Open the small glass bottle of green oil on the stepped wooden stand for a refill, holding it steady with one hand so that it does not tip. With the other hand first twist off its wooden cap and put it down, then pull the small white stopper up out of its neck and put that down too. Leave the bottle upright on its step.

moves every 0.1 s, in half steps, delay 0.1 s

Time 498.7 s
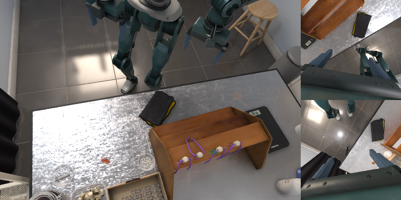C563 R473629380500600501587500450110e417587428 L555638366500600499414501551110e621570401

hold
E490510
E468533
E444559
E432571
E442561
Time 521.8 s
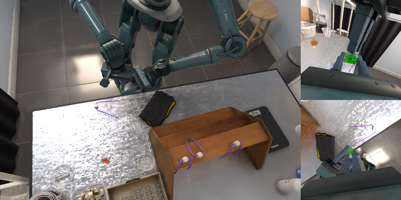C563 R484682356511599498402511516010e439613420 L481691357414526456455500589037e596645390

R500492500500474500500
R502490500500472500500
R502488500500472500500
R502484500500474500500
R498484500500486500500
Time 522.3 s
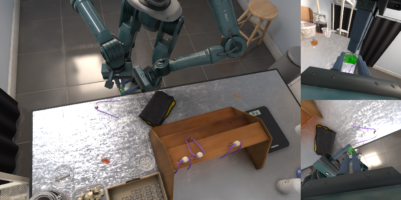C563 R485680356510599501401511493010e441612419 L481691357414526456455500589037e596645390

R498484500
R498488500
hold
hold
hold
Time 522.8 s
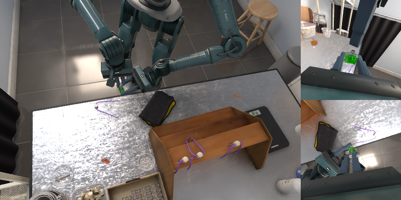C563 R484677357510599501401511487009e440610419 L481691357414526456455500589037e596645390

R500492500
R496482498 L502498498
R476478494 L511492489500494500500
R455480487500500502500 L522484475500486500500
R441488482500502504500 L541472455500476500500
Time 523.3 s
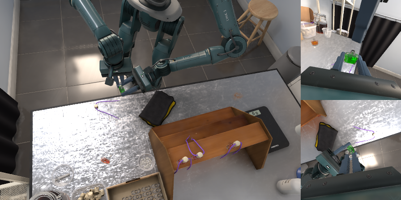C563 R482674356510599501401510487009e438609419 L482690356415526455453499588037e596644390

R435496482498504506500 L556460440500470500500
R433500484498504506500 L564456434500466500500
R431498482498504506500 L566454434500464500500e523462489
R431498480498504506500 L570456436500462500500
R433500482498502506500 L572458439500464500500
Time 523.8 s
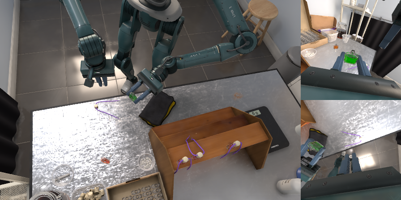C563 R465673351506600500401506490009e434607420 L496680341430526434431499573037e602636388

R433500482498502506500 L574458441500464500500
R433504482498502504500 L575460445500464500500
R437516482494504504500 L579462449500462500500
R443530486492504506500 L581464453500462500500e516466495
R457546489488502507500 L583466457500464500500
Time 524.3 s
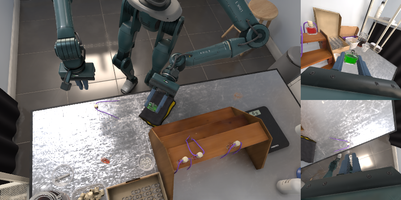C563 R448674347502600498400501492009e433607421 L516669325456526414411499546037e608628388

R473558492486500503500 L584466461500464500500
R486564497484500503500 L584470467500464500500
R490566499484500503500 L584472471500464500500
R494568498486500501500 L587474475500462500500
R496568498486500501500 L587478477500462500500
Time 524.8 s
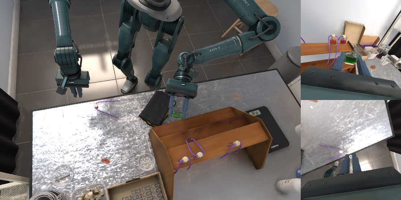C563 R441687345498599487400497494009e428614424 L536662315483526405402500517037e612620388

R496568498484500503500 L587480481500464500500
R496568500484500503500 L589480478500464500500
R494564500486500501500 L590484466500466500500
R494560500488500501500 L587488448500468500500
R496550500492500502500 L572496429500478500500
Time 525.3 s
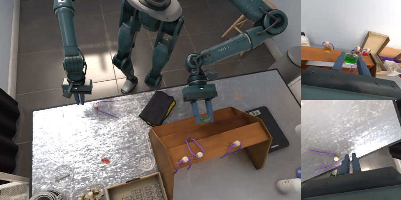C563 R440705345496597474400494494009e428624427 L559656308515526405401499484037e615614388

R500538500 L549508419502490500500
R500526500 L531524424500496500500e479522483
R502516498 L518542439
R500508500 L508554463
L501560488
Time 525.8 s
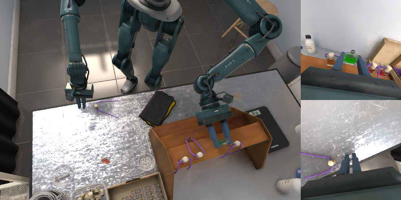C563 R439716345495595470400493494009e433630428 L574658289529526408405500470037e611619385

L498552500
L498534500
L498516500
hold
hold
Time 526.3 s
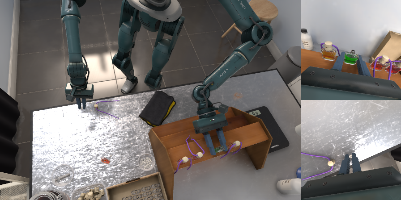C563 R439717345495595470400493494009e433630428 L575670286529526408404500470037e607625385

L500500500
hold
R500502500
R500506500
R502508500
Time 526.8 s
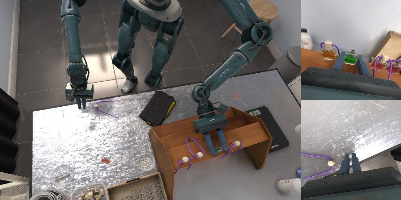C563 R439717345495595470400493494009e433630428 L575671286529526408404500470037e607625385

R500508500
R500510500
R500510500
R500510500
R500500500
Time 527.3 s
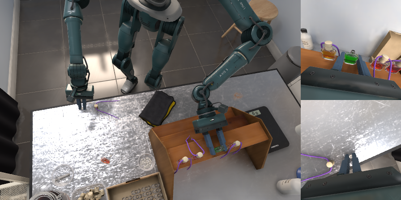C563 R439719345495595470400493495009e436631428 L575671287529526408404500470037e607625385

hold
hold
hold
hold
hold
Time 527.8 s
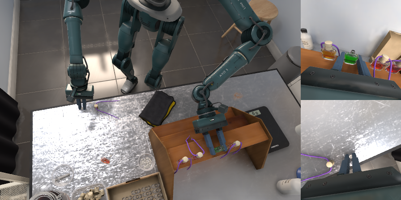C563 R439719345495595470400493494009e436631428 L575671286529526408404500470037e607625385

L500502500
L500504500
L500508500
L500508500
L500500500
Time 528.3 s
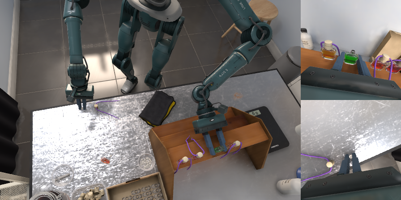C563 R439719345495595470400493494009e436631428 L575671286529526408404500470037e607625385

hold
hold
hold
hold
hold
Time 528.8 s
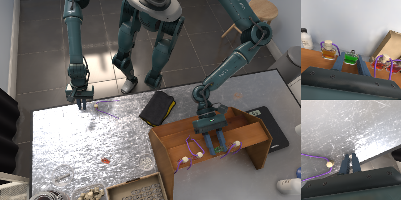C563 R439719345495595470400493494009e436631428 L575671286529526408404500470037e607625385

R500500500500500500511 L500500500500500500510
hold
hold
hold
hold
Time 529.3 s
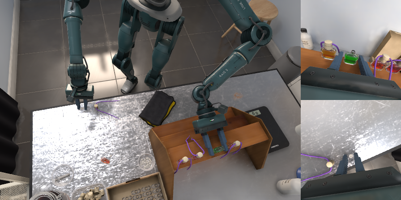C563 R439719345495595470400493494020e436631428 L575671286529526408404500470047e607625385

hold
R500490500 L497496510
R500476500 L492488525
R498456504 L485468549
R497442510 L474452570502500500500
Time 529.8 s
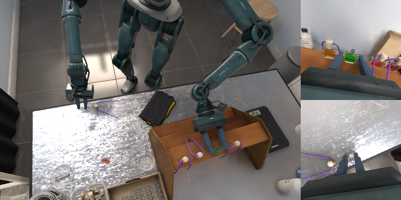C563 R439716345495595470400493494020e433630428 L574670289528526408404500471047e608624386

R488436531 L445448582508504500500
R479440553 L413458580514508499500
R469448576 L384482569520512501500
R464460590500500500500 L367508556526516502500e448552473
R462466597 L361526551528516502500e430562466
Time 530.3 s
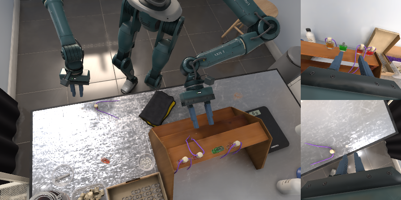C563 R435701356495595470400493494020e411618436 L556660308524535409403502476047e610622386

R460466599 L359530551528516500500
R460466599 L361536555528518500500
R460466599 L365542559528518502500
R460468599 L370550560526516502500e403552484
R462470593 L371550560526516502497e399544488
